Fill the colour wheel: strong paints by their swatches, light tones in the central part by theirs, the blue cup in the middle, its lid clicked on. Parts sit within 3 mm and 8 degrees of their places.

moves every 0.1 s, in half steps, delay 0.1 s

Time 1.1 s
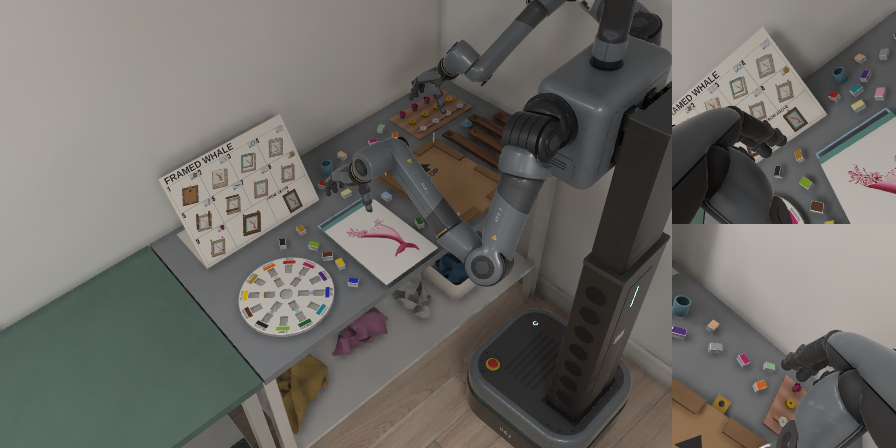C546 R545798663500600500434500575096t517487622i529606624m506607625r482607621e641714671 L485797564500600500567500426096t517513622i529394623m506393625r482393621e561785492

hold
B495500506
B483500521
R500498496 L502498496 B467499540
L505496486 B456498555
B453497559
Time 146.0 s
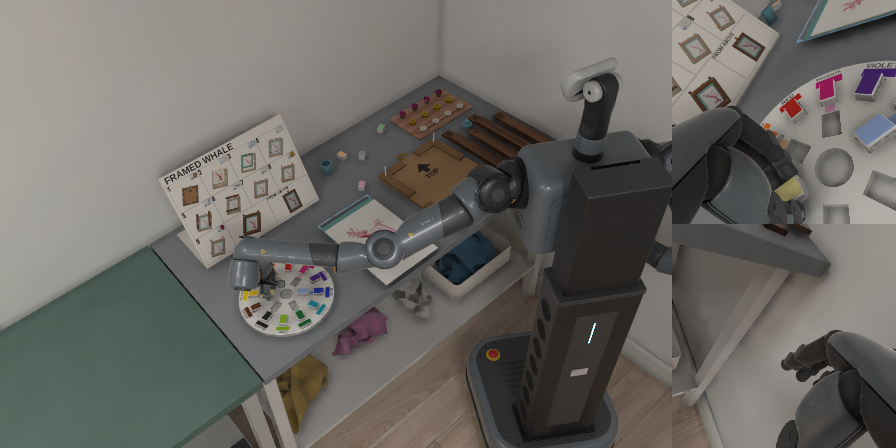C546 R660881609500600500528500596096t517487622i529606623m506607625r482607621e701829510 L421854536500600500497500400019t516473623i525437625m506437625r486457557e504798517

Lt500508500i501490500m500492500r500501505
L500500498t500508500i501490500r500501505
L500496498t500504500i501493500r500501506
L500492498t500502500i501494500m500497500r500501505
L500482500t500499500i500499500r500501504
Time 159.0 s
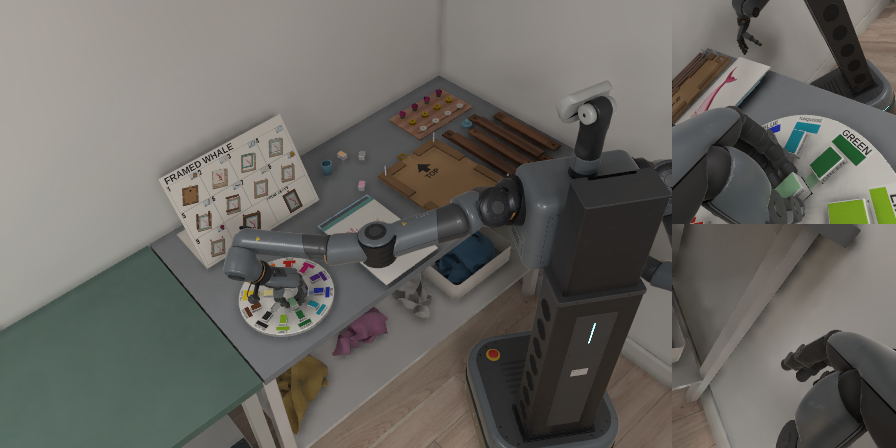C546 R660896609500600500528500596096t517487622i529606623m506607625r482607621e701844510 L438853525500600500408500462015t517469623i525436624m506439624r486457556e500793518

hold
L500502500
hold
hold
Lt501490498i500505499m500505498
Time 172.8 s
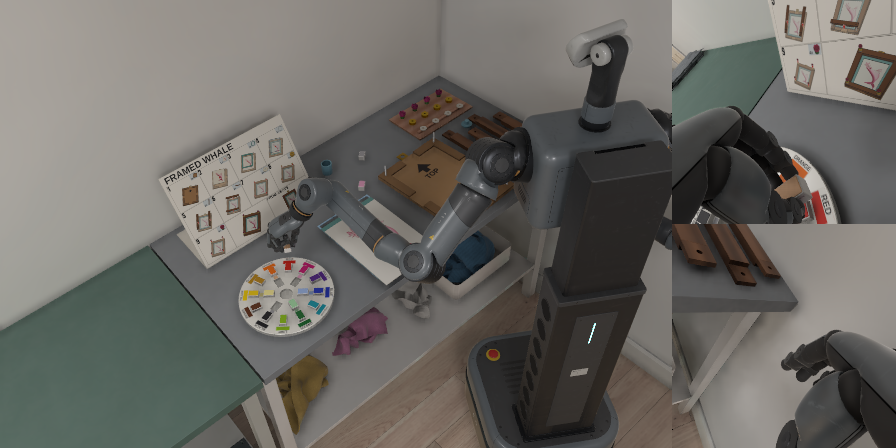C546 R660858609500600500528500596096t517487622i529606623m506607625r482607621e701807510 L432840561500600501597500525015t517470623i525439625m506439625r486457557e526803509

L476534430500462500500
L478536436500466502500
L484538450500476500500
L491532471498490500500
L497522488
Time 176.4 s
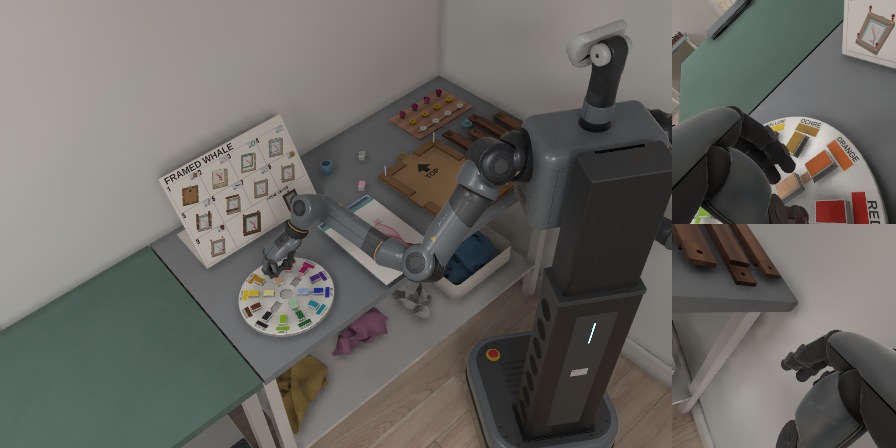C546 R660858609500600500528500596096t517487622i529606623m506607625r482607621e701807510 L431847553500600500588500547032t517477624i526429625m506429624r487460567e527805511

L556494587500518500500
L558494590500518500500
L558496590500518500500
L558498590500520498500e498508520
L558498592500520498500
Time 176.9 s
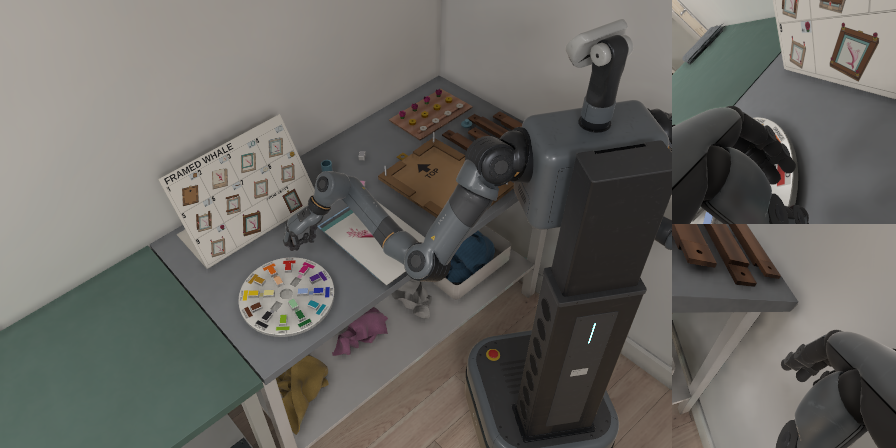C546 R660858609500600500528500596096t517487622i529606623m506607625r482607621e701807510 L446846576499600500595501532032t517477624i526429625m506429624r487460567e529809515

L556498591502520500500
L558500590502520500500
L558500590500522500500
L558500590500522498500e491506537
L556500589500520498500
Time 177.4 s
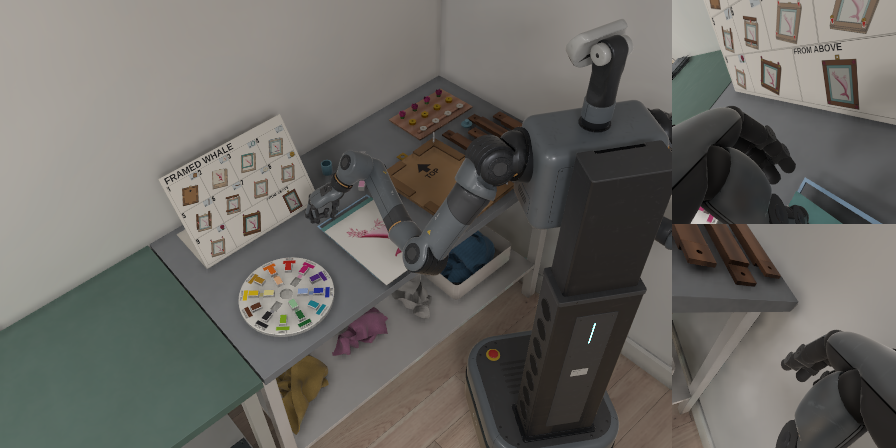C546 R660858609500600500528500596096t517487622i529606623m506607625r482607621e701807510 L461846600499600500599501514032t517477624i526429625m506429624r487460567e529812522

L556500589500520500500
L558502592500520500500
L558504590502520500500
L558506590502518500500
L556508587500516498500e499504556
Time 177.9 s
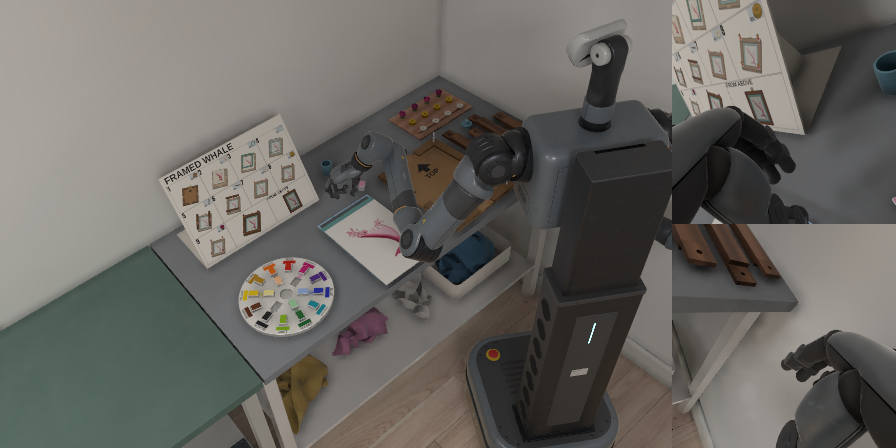C546 R660858609500600500528500596096t517487622i529606623m506607625r482607621e701807510 L477847624499600500600501496032t517477624i526429625m506429624r487460567e527814535

L549508577500514498500e497500552
L540508564502512500500
L530510545
L520508528
L509506513500502500500
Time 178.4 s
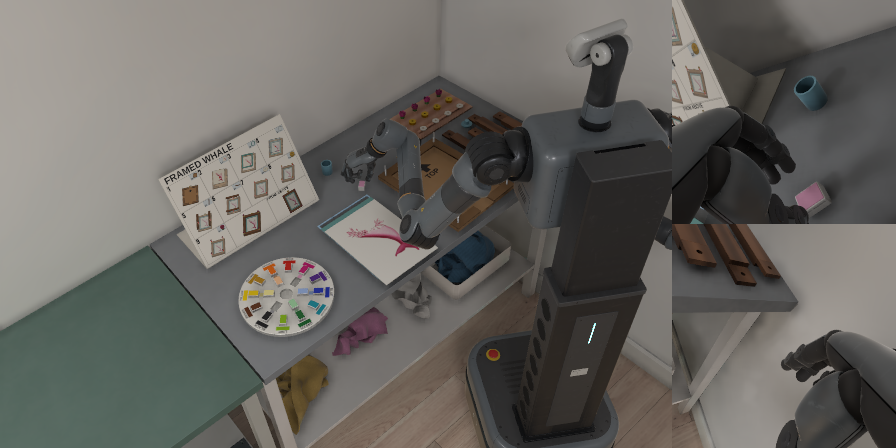C546 R660858609500600500528500596096t517487622i529606623m506607625r482607621e701807510 L488850641499600500599501486032t517477624i526429625m506429624r487460567e528815548

hold
hold
hold
hold
L498508502500498500500
L496518502
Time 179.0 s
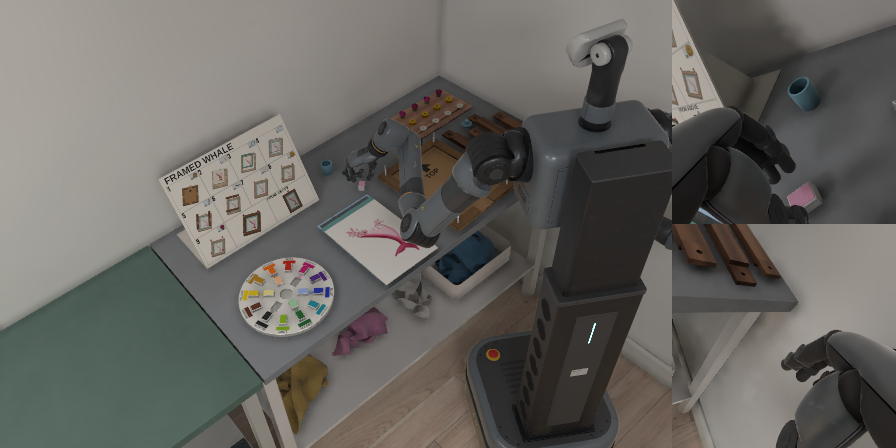C546 R660858609500600500528500596096t517487622i529606623m506607625r482607621e701807510 L488850642499600500599501485032t517477624i526429625m506429624r487460567e529815549

L498526502
L500528500t500497500i500503500m500502500
L500522500t500495500i500505500m500504500
L500514500t500495500i500505500m500504500
Lt500495500i499505500m500504500
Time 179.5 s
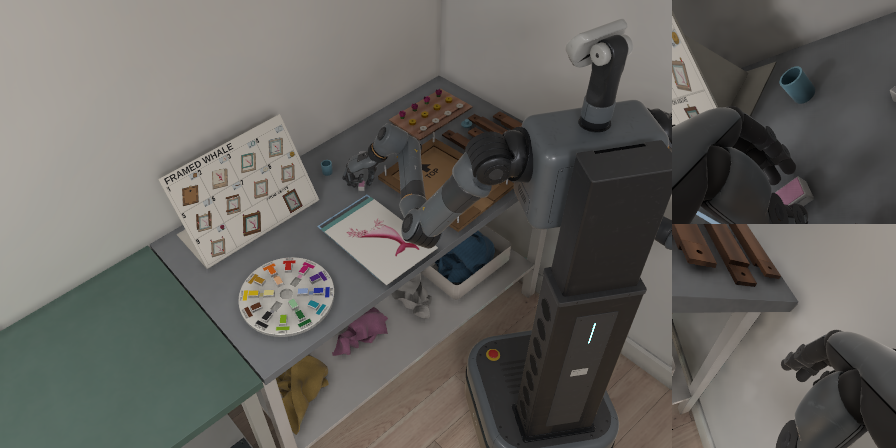C546 R660858609500600500528500596096t517487622i529606623m506607625r482607621e701807510 L488856642500600500599500486027t517475624i525432625m506431624r487460567e530815550

Lt500496500i499505500m500504500
Lt500496500i499505500m500504500
Lt500498500i499506500m500504500
Lt500500499i500500499m500502500
L500498500t500493498i500503498r500500499
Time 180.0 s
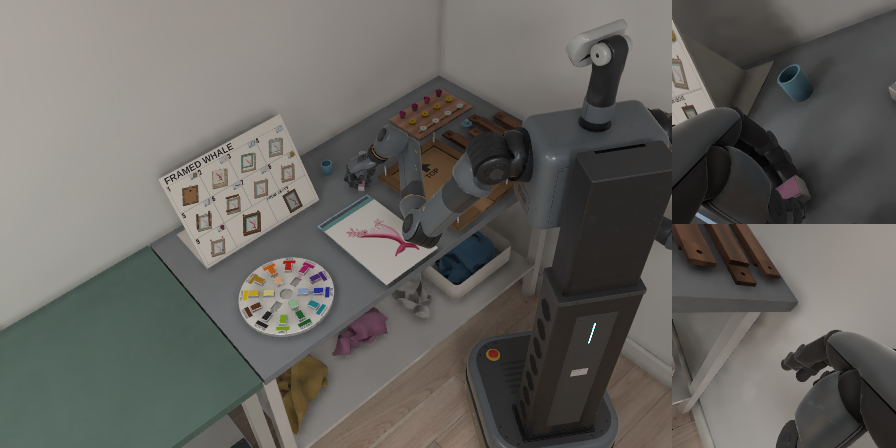C546 R660858609500600500528500596096t517487622i529606623m506607625r482607621e701807510 L488857642499600500599501486017t517471624i525438625m506437625r487460567e530815550

L498488498t501486496i500505498m500503498r500500497
L497476492t502482495i499508498m500506497
L486470473500502498500i499509498r500500497
L476466454500504498500t502485496r500500497
L464466431500506500500r500500497
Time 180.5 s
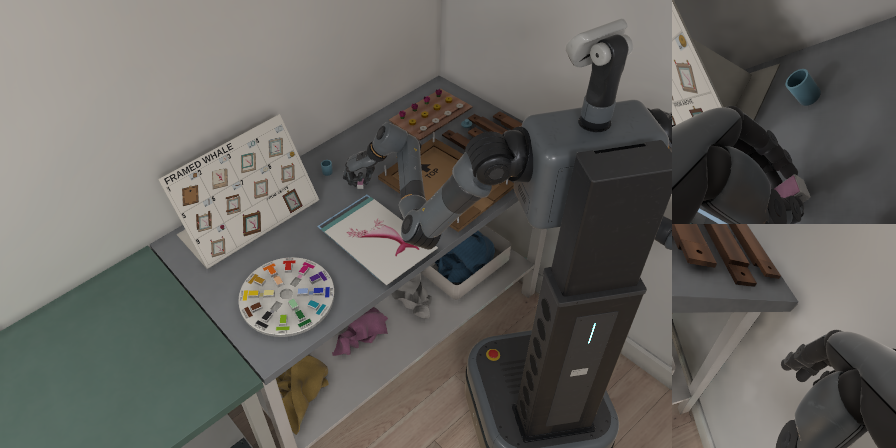C546 R660858610500600500528500596096t517487622i529606623m506607625r482607621e701807510 L486853640500600500599500486015t517469623i525437625m506437624r487460564e529815547

L455470416500510500500r500500497e481482416
L452476407500512500500e484476406
L450478405500512500500r500499497e494474407
L450482403500512500500e502472410
L450486403500512500500e508470412
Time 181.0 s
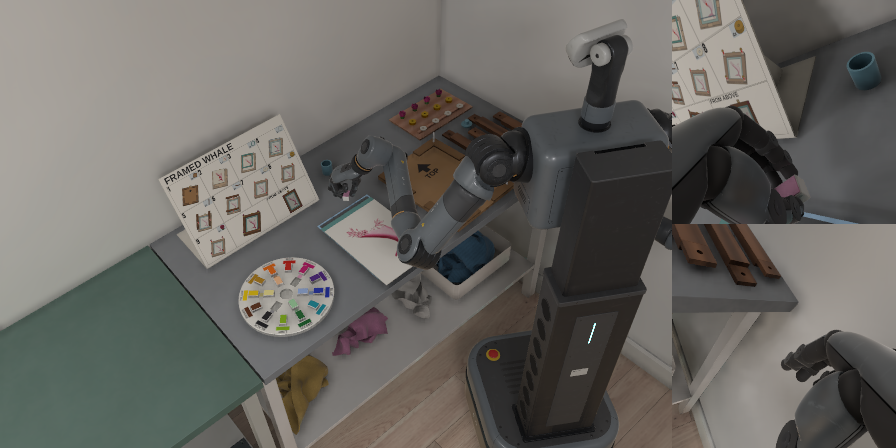C546 R660858609500600500528500596096t517487622i529606623m506607625r482607621e701807510 L475845618500600500597500477015t517469623i525438625m506437624r487459559e526810526

L452490405498512500500r500499498e511470419
L450492403498512500500e515468423
L450492403500512502500e519464427
L450494403500512502500
L450498403500512500500
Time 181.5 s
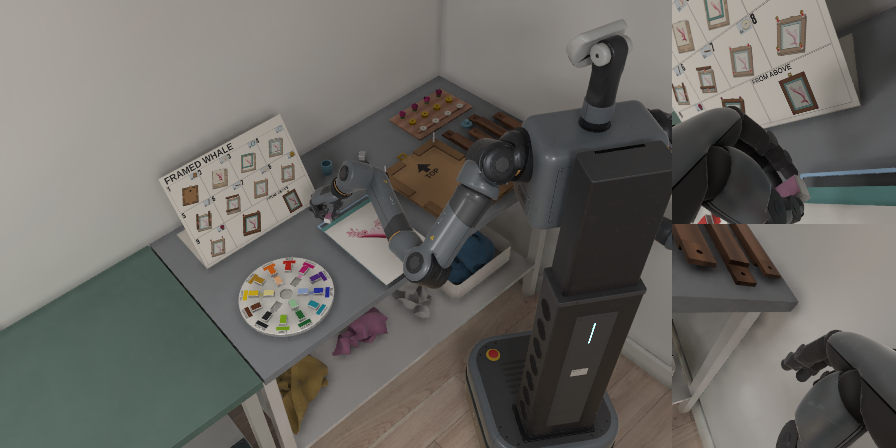C546 R660858609500600500528500596096t517487622i529606623m506607625r482607621e701807510 L462842592500600500594500465015t517469623i525438625m506437624r486458556e529802504

L450502405500512500500
L450504403500512500500
L452508403500512500500
L452512403500512500500
L452516407500510500500
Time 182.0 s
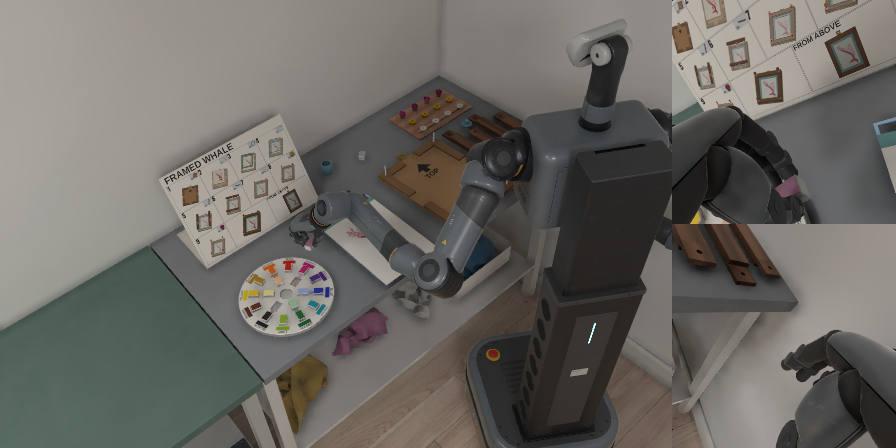C546 R660858609500600500528500596096t517487622i529606623m506607625r482607621e701807510 L449842566500600500589500455015t517469623i525438625m506437624r486458556e534792490

L457522420500508500500e507490489
L466528435498506500500e506506499
L480528458498504500500e504508502
L490522479
L497514492
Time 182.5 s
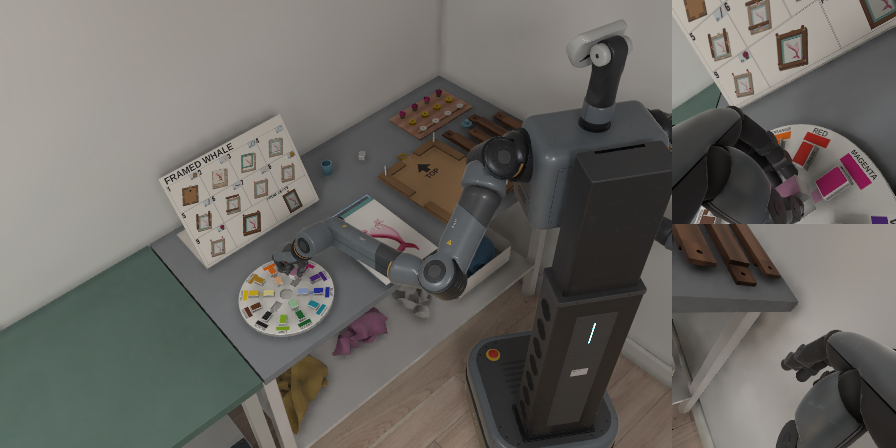C546 R660858609500600500528500596096t517487622i529606623m506607625r482607621e701807510 L439848547500600500586500449015t517469623i525438625m506437624r486458556e535789487

hold
hold
hold
L502502500500498500500
L504506500500494500500
L502508500
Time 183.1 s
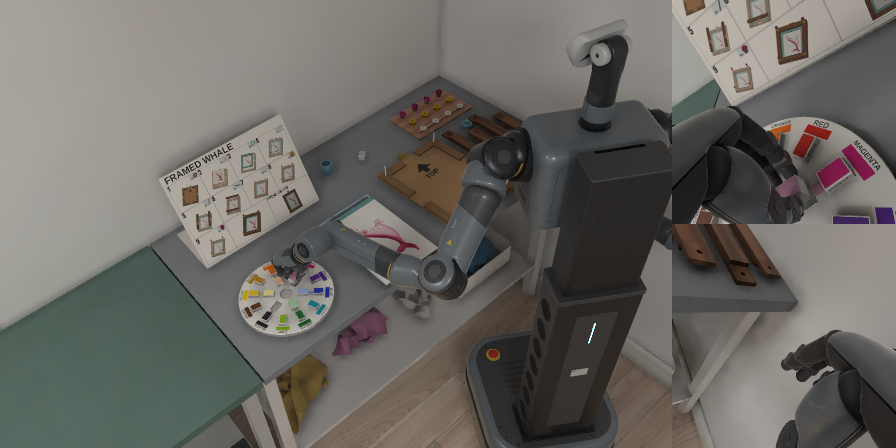C546 R660858609500600500528500596096t517487622i529606623m506607625r482607621e701807510 L438850546500600500586500449015t517469623i525438625m506437624r486458556e535790487

L502508500
L500508500
L500508500
L500508500
L502506500
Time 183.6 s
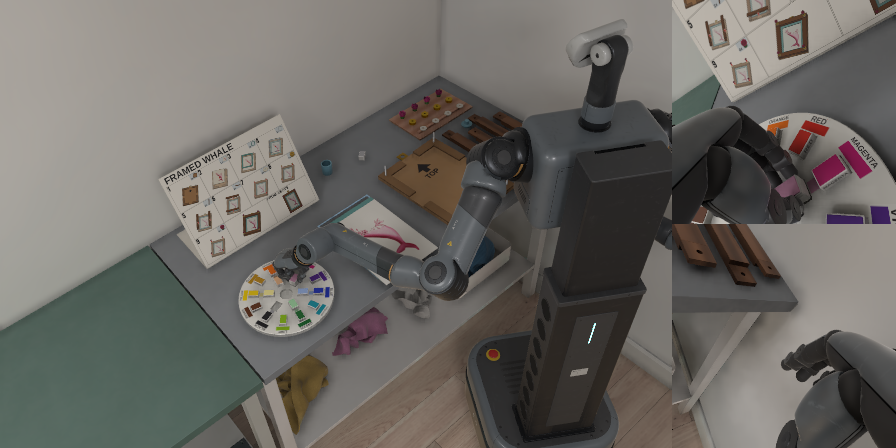C546 R660858609500600500528500596096t517487622i529606623m506607625r482607621e701807510 L439852546500600500587500451015t517469623i525438625m506437624r486458556e536791488

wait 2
L500500500
hold
Lt502489497i499507498m500505498
L500500500t501496499i500502499m500502499
L500502500t500501500i500499500m500499500
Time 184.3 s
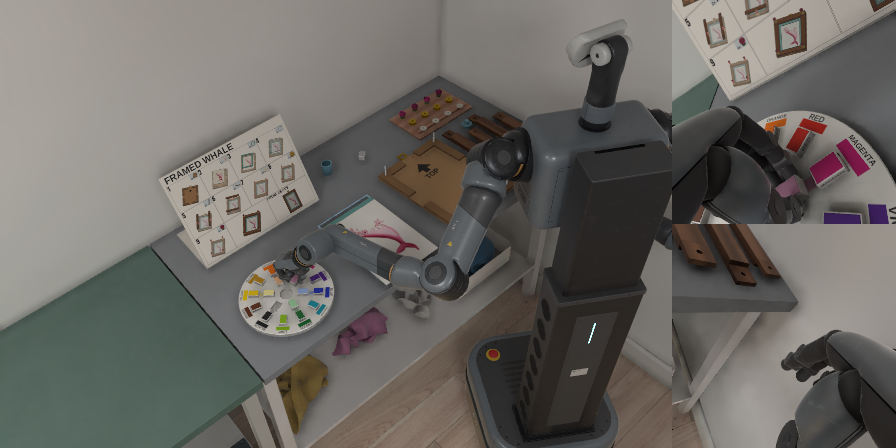C546 R660858609500600500528500596096t517487622i529606623m506607625r482607621e701807510 L439853546500600500587500451015t517469623i525438625m506437624r486458556e536792488

Lt500501500i500499500m500498500
Lt500502500i500498500m500498500
Lt500502500i500497500m500497500
Lt500505500i501493500m500495500r500501502
Lt500506500i501491500m500494500r500501505
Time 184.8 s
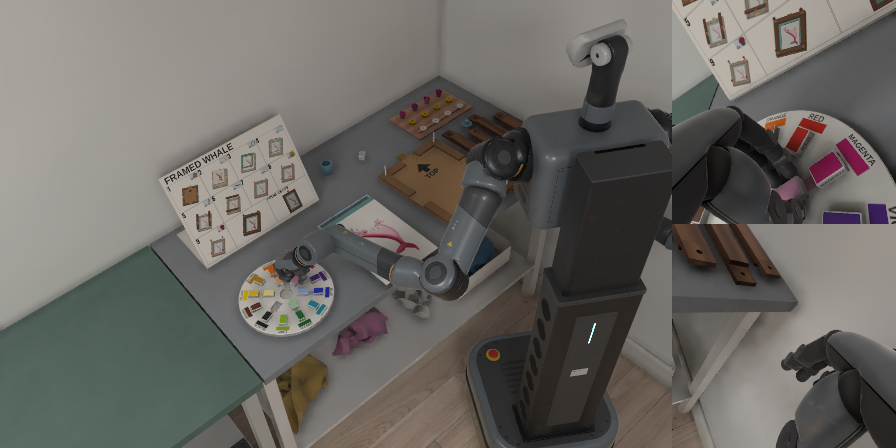C546 R660858609500600500528500596096t517487622i529606623m506607625r482607621e701807510 L439854546500600500587500451022t517472624i525435625m506433624r486458556e536792488

L498500502i501491499m500496500r500502507
L498496502r500501506
L500490500i500499500m500501500r500501505
L500482500i500503500m500501500
L502476502r500500502
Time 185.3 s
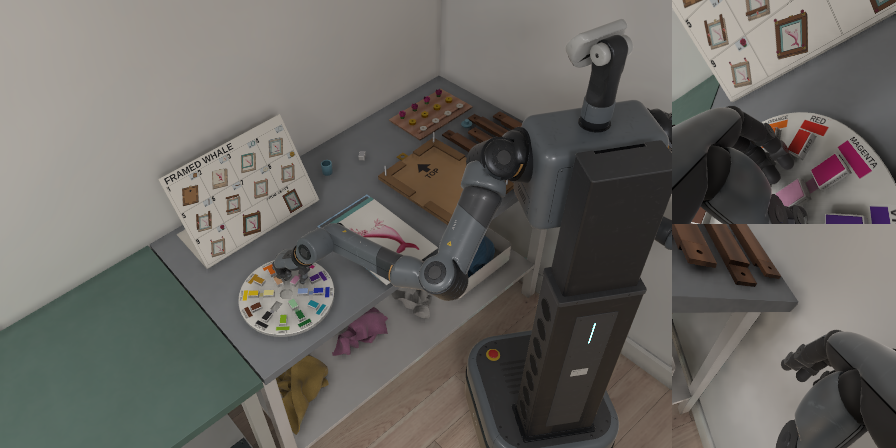C546 R660858609500600500528500596096t517487622i529606623m506607625r482607621e701807510 L438852546500600500587500451034t517477624i526426624m506429624r487460565e536791488

L505476512i500503500
L511480529500498500500t500499500
L519486552500496500500r500500501
L528490573500494500500
L534494589500494500500
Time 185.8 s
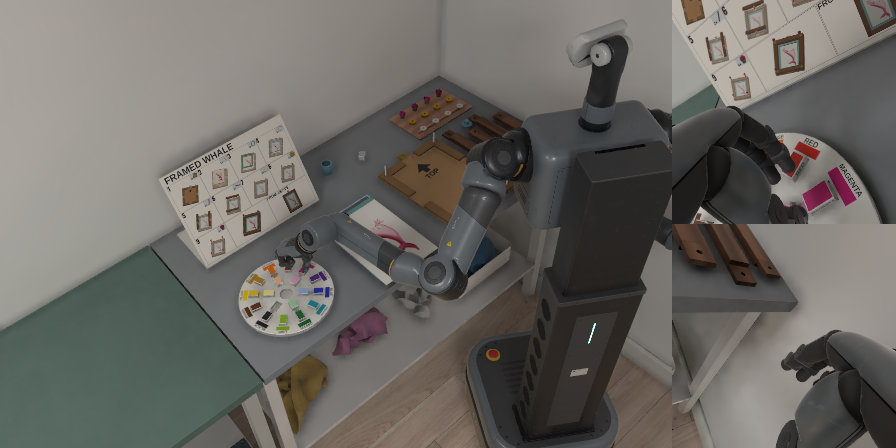C546 R660858609500600500528500596096t517487622i529606623m506607625r482607621e701807510 L442847554500600500588500452031t517477624i526429624m506430624r487460566e536792489

L537496600500494500500
L539496604500494500500
L539496604500492500500
L539496604500492500500
L539496604502492500500
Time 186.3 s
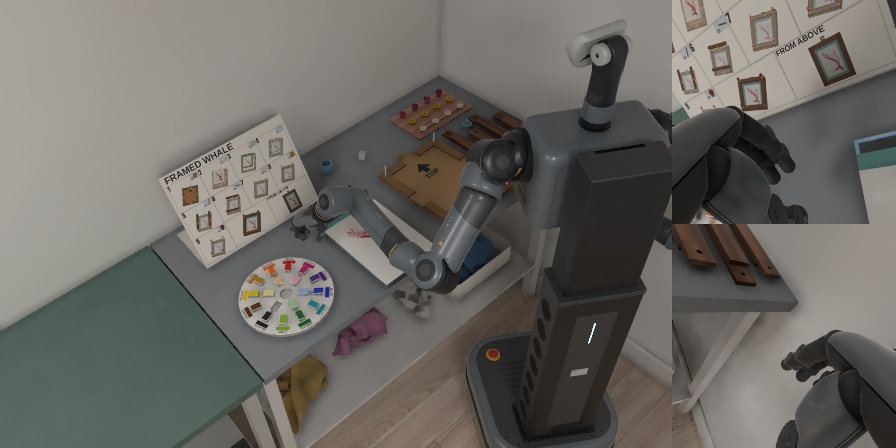C546 R660858609500600500528500596096t517487622i529606623m506607625r482607621e701807510 L452846581500600500591500458031t517477624i526429624m506430624r487460567e533801499

L539498602502492500500
L539500602500492500500
L541500604500492500500e479522574
L539500604500492500500e481518577
L539500602500492500500e485518583
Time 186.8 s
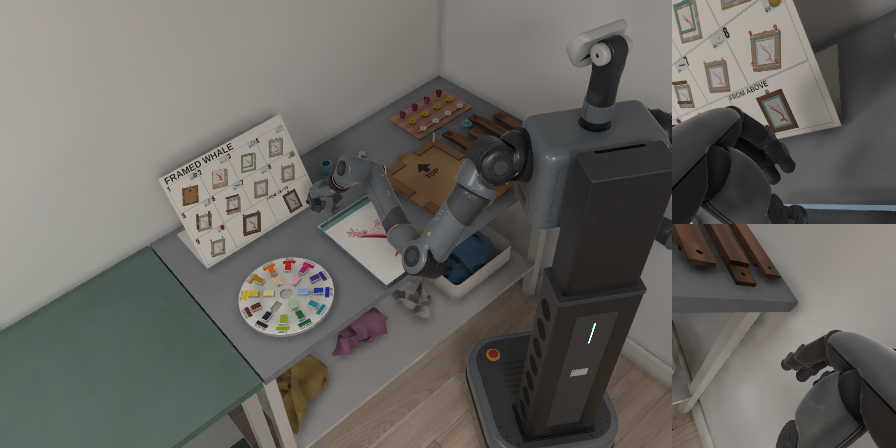C546 R660858609500600500528500596096t517487622i529606623m506607625r482607621e701807510 L462846608500600500594500466031t517477624i526429624m506430624r487460567e528809518

L539500602500492500500e490518587
L541500602500492500500e494514592
L541500602500492500500e500508592
L541500604502492500500e503504597
L539502604502492500500
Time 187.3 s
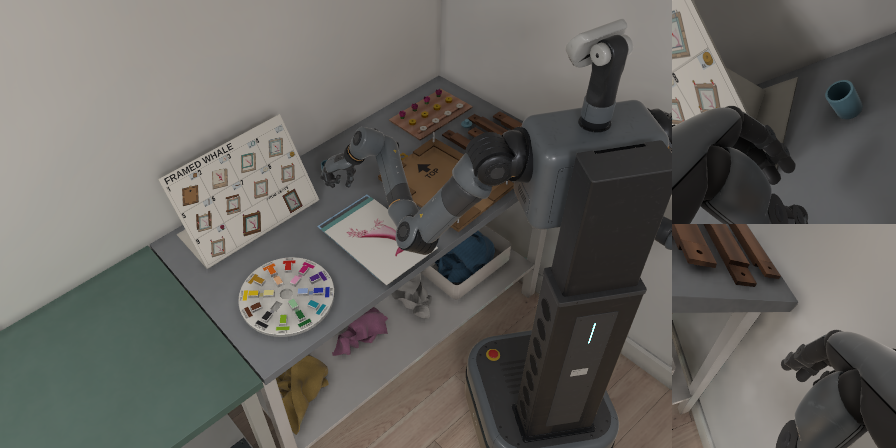C546 R660858609500600500528500596096t517487622i529606623m506607625r482607621e701807510 L473847636500600500596500473031t517477624i526429624m506430624r487460567e526813542

L539504602500492500500
L541504602500494500500
L541504602500494500500
L539506600500494500500
L534506591502494500500
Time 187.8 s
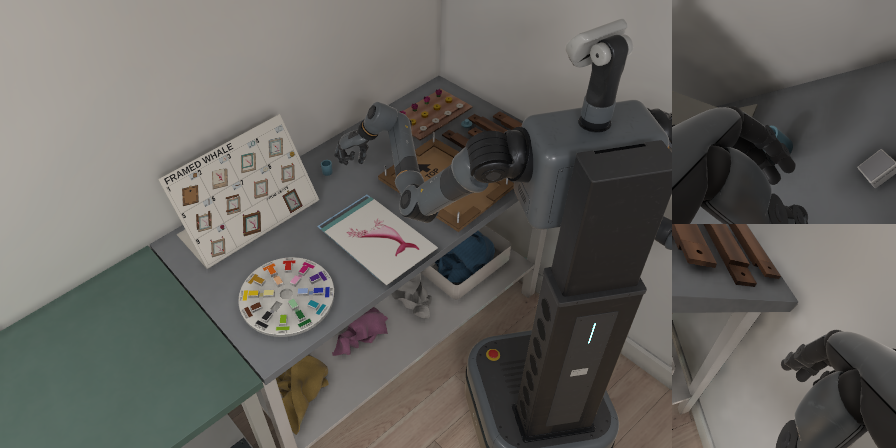C546 R660858609500600500528500596096t517487622i529606623m506607625r482607621e701807510 L483848663500600499598500480031t517477624i526429624m506430624r487460567e530811568

L529508575
L521510552
L513508533
L507506515
hold
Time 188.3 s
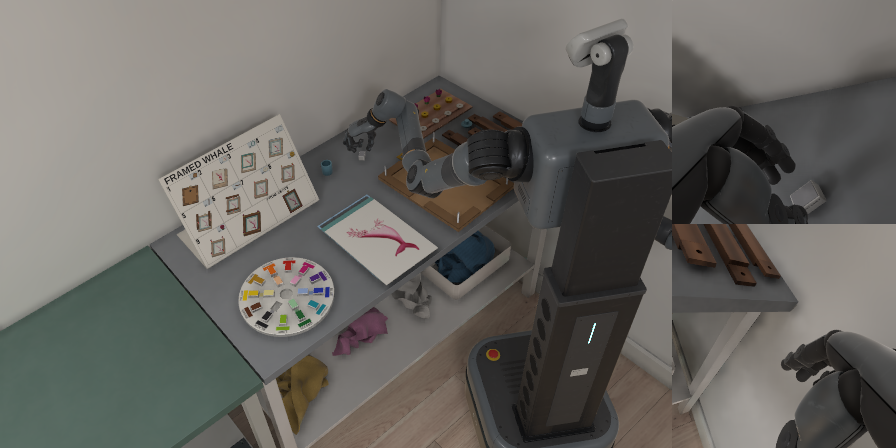C546 R660858609500600500528500596096t517487622i529606623m506607625r482607621e701807510 L489850679500600500598500482031t517477624i526429624m506430624r487460567e536805586

L500500500500498500500
hold
hold
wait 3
L498500500
hold
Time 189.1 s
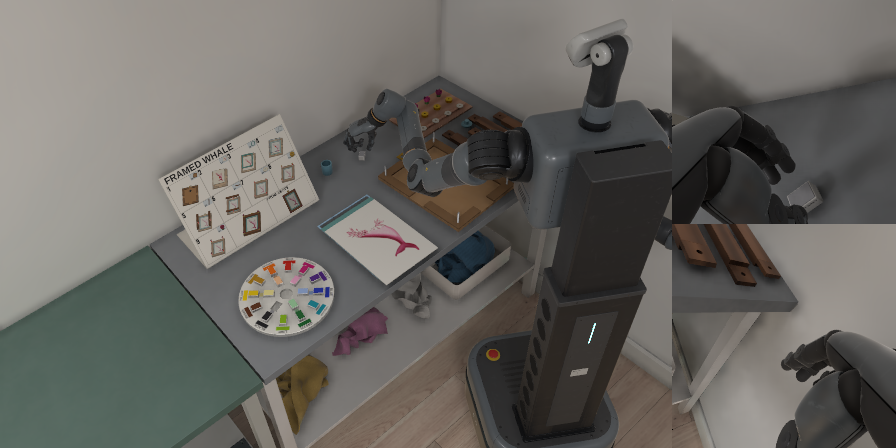C546 R660858609500600500528500596096t517487622i529606623m506607625r482607621e701807510 L489850679500600500599500483031t517477624i526429624m506430624r487460567e536805586

hold
hold
L498510500
L498520502500498502500
L498526502
L500526502500498500500t500497500i500502500m500502500
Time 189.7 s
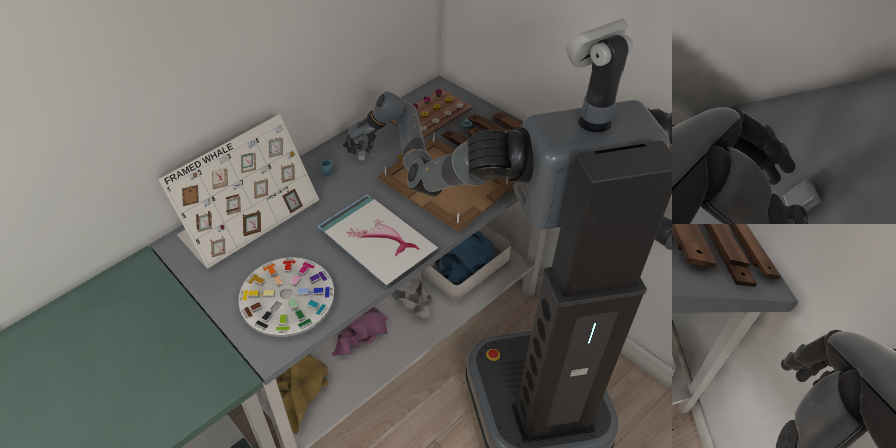C546 R660858609500600500528500596096t517487622i529606623m506607625r482607621e701807510 L489853679500600500599500484031t517477624i526429624m506430624r487460567e536805587

L500522500t500495500i500504500m500504500
L500512500m500504500
L500504500t500496500i500504500m500504500
L500502500t500496500i500504500m500504500
Lt500496500i500504500m500504500
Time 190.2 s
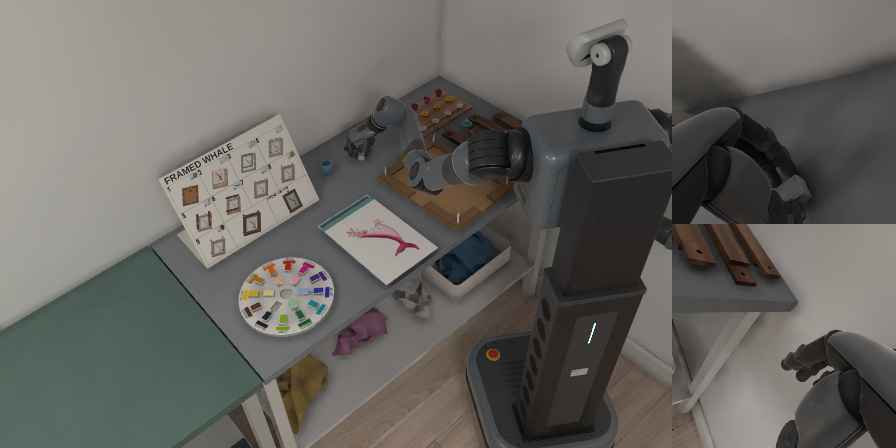C546 R660858609500600500528500596096t517487622i529606623m506607625r482607621e701807510 L488857679500600500599500485021t517471624i525434624m506434624r487460567e537804588

Lt500496500i500504500m500505500
Lt500499500i500499500m500501500
L500500498t501493498i500502499m500502499r500500499
L498492496t501487496i500505499m500504498r500500497
L497482492t501484495i499508498m500507497
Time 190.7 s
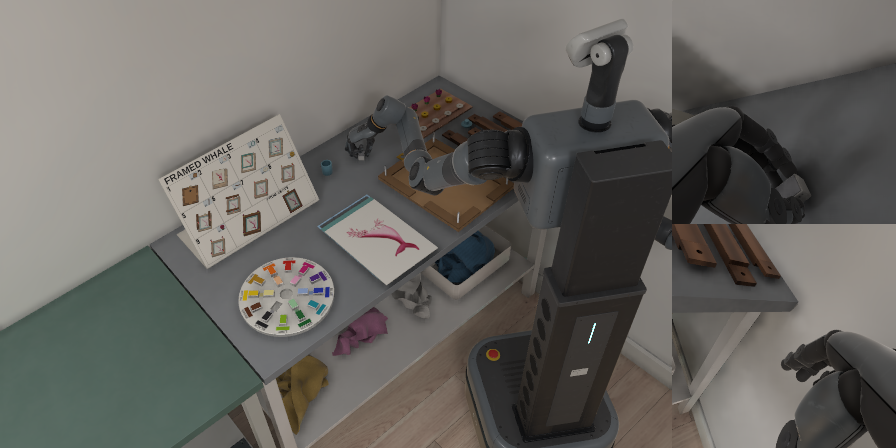C546 R660858610500600500528500596096t517487622i529606623m506607625r482607621e701807510 L488857679500600500599500485016t517469623i525436624m506436625r487460566e537805587

L490480475500502500500r500500497
L482484456i499509498m500509497r500500497e474518452
L472488433500504500500r500500497
L465490417500506500500m500508497r500500497
L460492404500506498500
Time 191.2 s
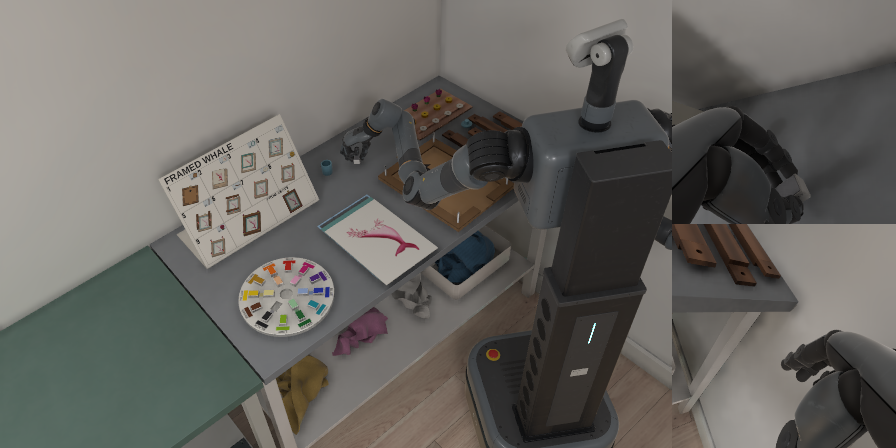C546 R660858610500600500528500596096t517487622i529606623m506607625r482607621e701807510 L484853668500600500598500482015t516468623i525437625m506437625r487460561e533808578

L459490402500506500500t502485495r500500497
L459492400500506500500
L459492400500506500500
L459494400498506500500r500499499e482498404
L457494400498508500500
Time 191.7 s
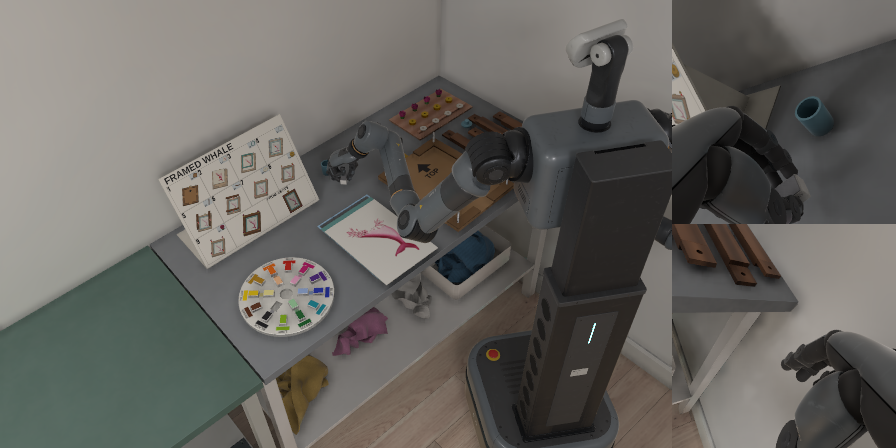C546 R660858610500600500528500596096t517487622i529606623m506607625r482607621e701807510 L472850639499600500597501476015t517468623i525437625m506437625r487460558e526813547

L459496402500508498500
L459496400500508500500r500499499
L461496402500508500500
L459496400498508500500
L459496400498508500500e505474418
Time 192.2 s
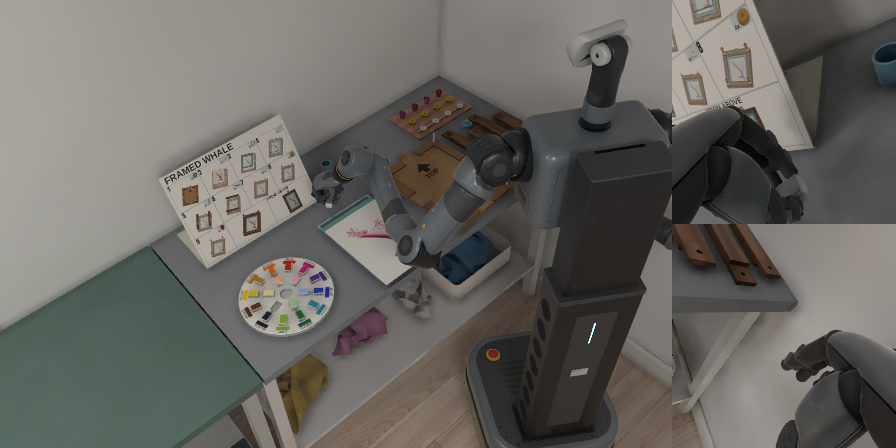C546 R660858609500600500528500596096t517487622i529606623m506607625r482607621e701807510 L462849615500600501595500469015t517468623i525437625m506437625r487458557e525811528

L459498400500508500500e507472422
L459498402500508500500e511472427
L461498402500508500500e514470433
L459498400498508500500
L459498400498508500500
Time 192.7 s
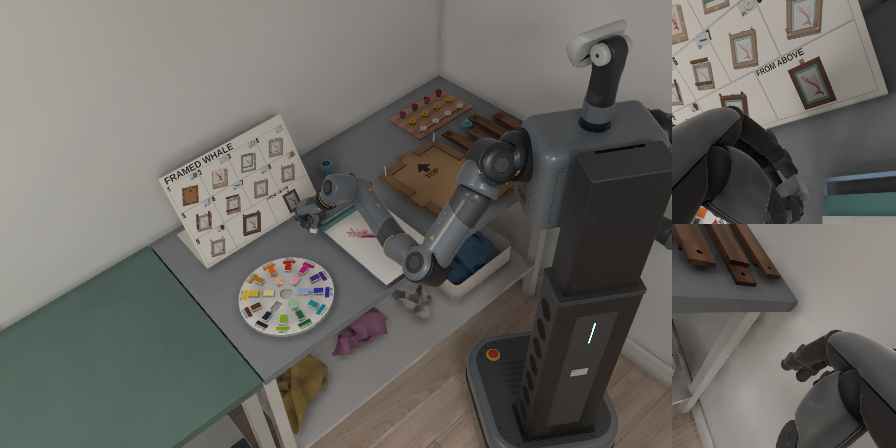C546 R660858609500600500528500596096t517487622i529606623m506607625r482607621e701807510 L451848588500600500592500461015t517468623i525437625m506437625r487458557e528803507

L459498400500508500500
L461500400500506500500
L461500400500506500500
L461500400500508500500
L459502402500508500500
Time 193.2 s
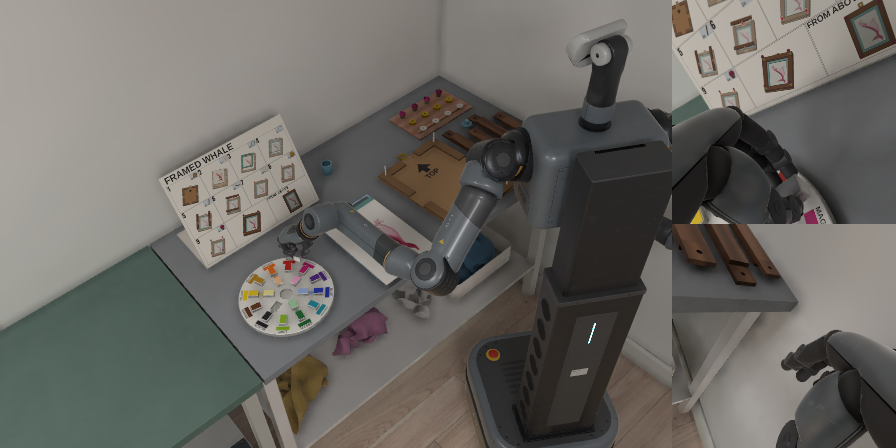C546 R660858609500600500528500596096t517487622i529606623m506607625r482607621e701807510 L440848561500600500589500455015t517468623i525437625m506437625r487458557e532795494

L459502402500506500500
L461502402500506500500
L462504404500506500500e495476488
L465506415500506500500e496496500
L470506429e494502503
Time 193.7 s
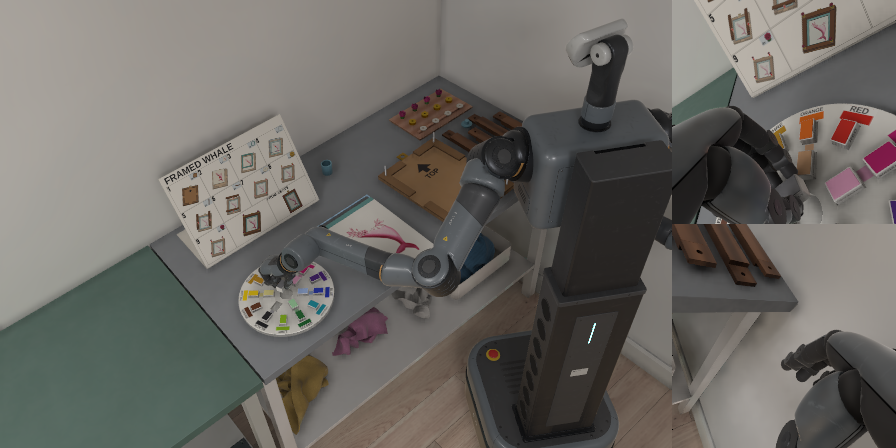C546 R660858609500600500528500596096t517487622i529606623m506607625r482607621e701807510 L429848535500600500586500449015t517468623i525437625m506437625r487458557e532786487

L478508450498502500500
L487508469
L495506486
hold
hold
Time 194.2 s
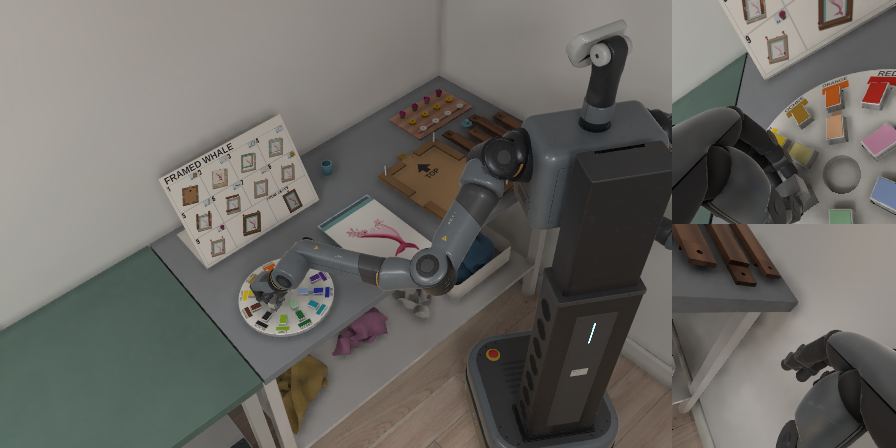C546 R660858609500600500528500596096t517487622i529606623m506607625r482607621e701807510 L425850525500600500586500448015t517468623i525437625m506437625r487458557e530786488

Lt503486496i499508497r500499500
hold
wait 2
L502500500
hold
hold
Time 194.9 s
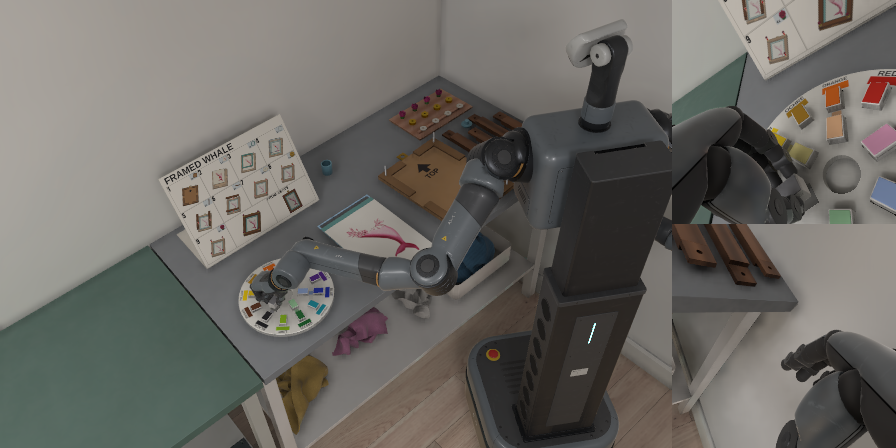C546 R660858609500600500528500596096t517487622i529606623m506607625r482607621e701807510 L425850525500600500586500448015t518468623i525437624m506438624r486457557e530786488

hold
L502504498500506500500
L504506498502512500500
L502508498t501486496
L500508500
L500508500
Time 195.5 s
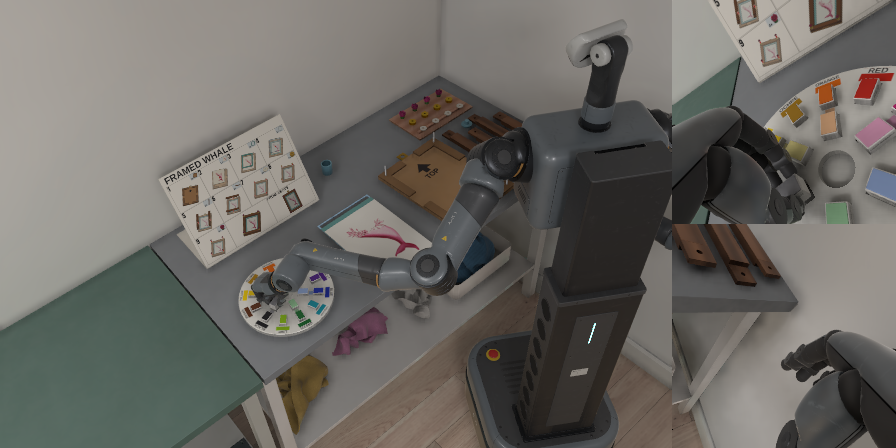C546 R660858609500600500528500596096t517487622i529606623m506607625r482607621e701807510 L426851525500600500583500444015t517469623i525437624m506438624r486457557e530786488

L502508500
L502506500
L500506500
hold
hold
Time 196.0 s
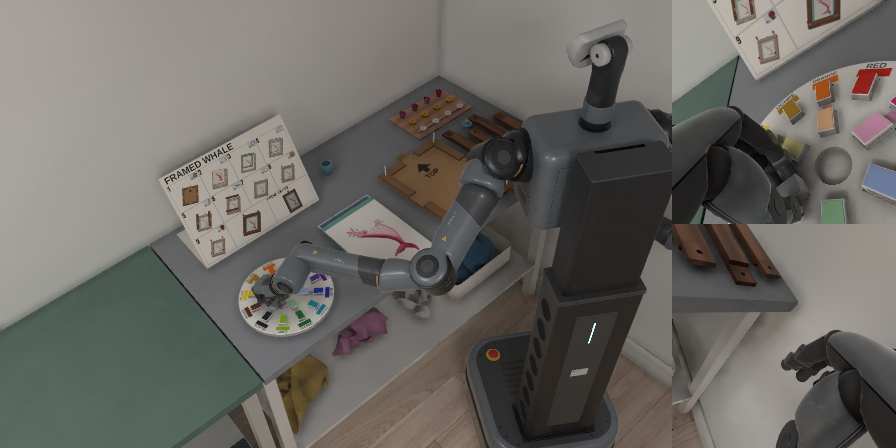C546 R660858609500600500528500596096t517487622i529606623m506607625r482607621e701807510 L426853525500600500583500444015t517469623i525437624m506437624r486457557e530787489

hold
Lt500493498i500504499m500504498
L500502500t500501500i500501500m500501500
Li500499500m500499500
Lt500501500i500498500m500498500
Lt500501500i500497500m500497500
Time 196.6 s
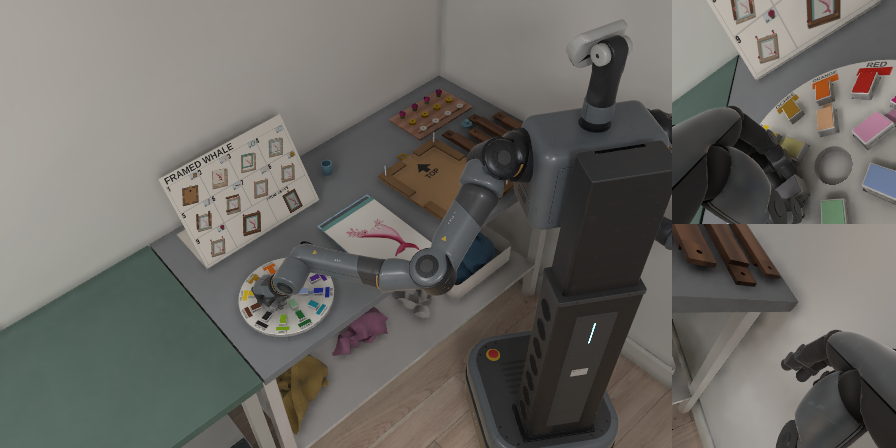C546 R660858609500600500528500596096t517487622i529606623m506607625r482607621e701807510 L426853525500600500583500444018t517471624i525436625m506436625r486457557e530787489

Lt500503500i500497500m500497500
Lt500508500i501492500m500493500r500501504
L502500500t500510500i501491500r500502506
L502496500t500509500i501492500r500502507
L500492500t500504500i500495500r500501505
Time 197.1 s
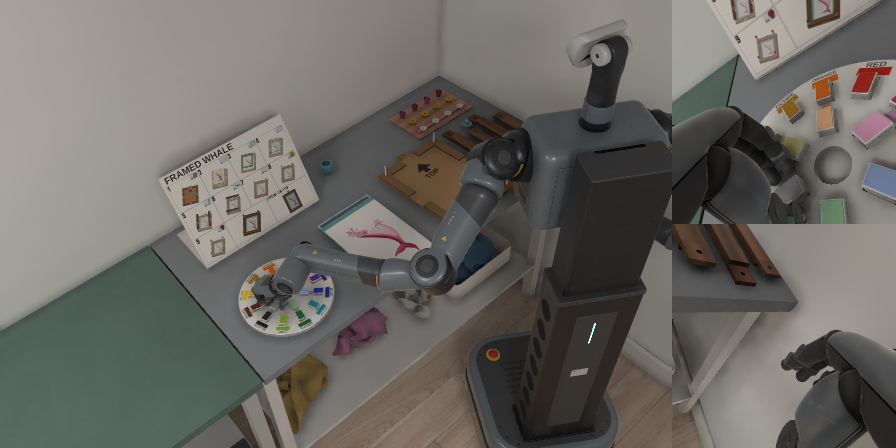C546 R660858609500600500528500596096t517487622i529606623m506607625r482607621e701807510 L426853525500600500583500444031t517476623i526429625m506430625r487458560e530787489

L498482500t500505500i501495500m500494500r500500504
L502474502t500505500m500493500
L511474511500502500500t500504500r500500502
L522476522500504500500e517506493
L537480539500506500500e529520495
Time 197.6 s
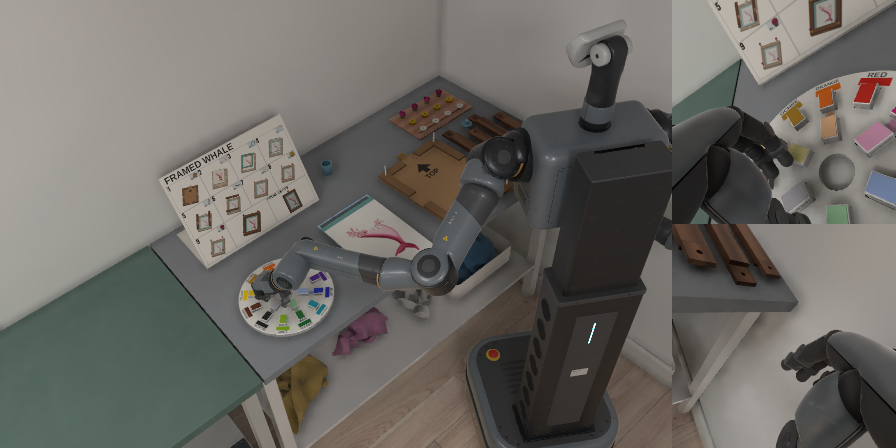C546 R660858609500600500528500596096t517487622i529606623m506607625r482607621e701807510 L427849526500600500582500443046t517484623i526421625m506422625r487459566e531785487

L551486555500510500500e533520493
L562488570500514500500
L565488578500516500500e528524499
L565490584500516500500e525536510
L562492588500518500500e517530512
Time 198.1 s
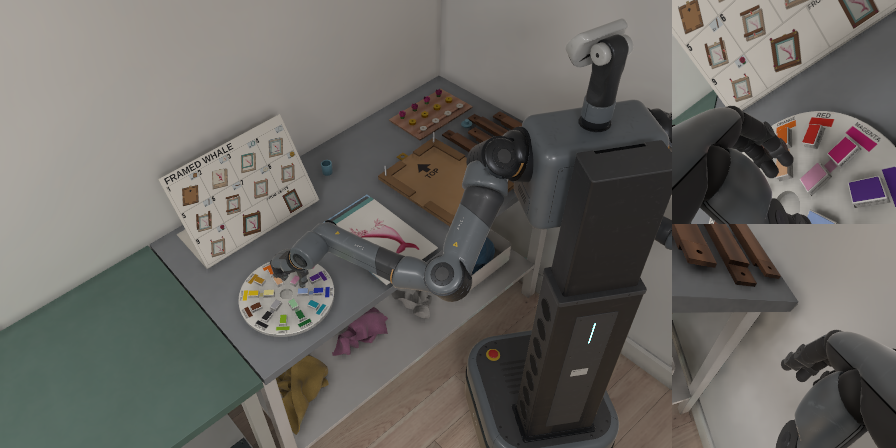C546 R660858609500600500528500596096t517487622i529606623m506607625r482607621e701807510 L441845541500600500576500435047t517485623i526421625m506422625r487459567e539790486

L558492590500518500500
L554494593500520498500
L550494595500520498500
L546494596500520500500
L539492598500520500500
